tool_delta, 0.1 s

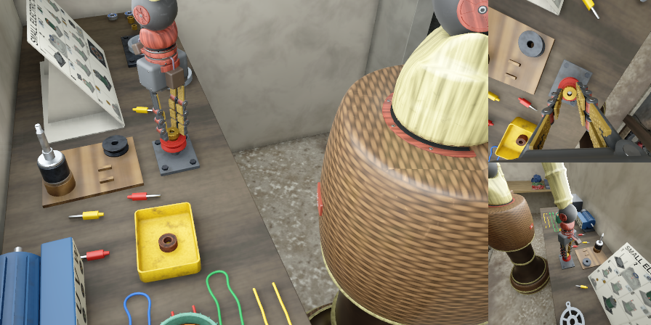R -166 616 799, -1 100 1, 70 0 71, 29. Camera 699, 0 67 74, 100 1 0

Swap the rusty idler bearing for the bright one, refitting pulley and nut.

R500500501500500552492
